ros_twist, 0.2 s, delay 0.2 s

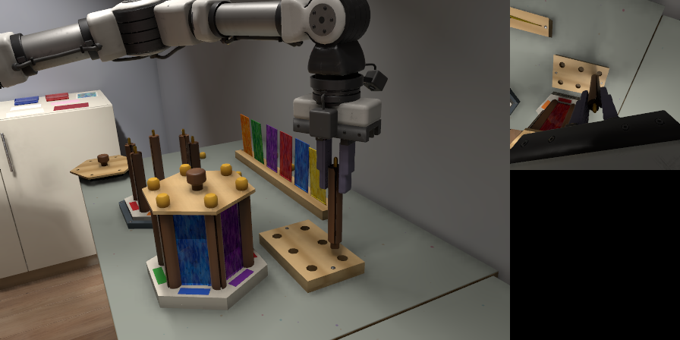R 818 -273 145, 0 0 -100, 57 -82 0, 20. Base. Camera 551 -798 388, 25 90 -35, 96 -29 -5

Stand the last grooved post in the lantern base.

twist: {linear: {x: -0.139, y: 0.171, z: 0.007}, angular: {x: -0.01, y: 0.00, z: 0.35}}
gripper: {position: 0.010}
cmd_vel: {linear: {x: 0.000, y: 0.000}, angular: {z: 0.00}}
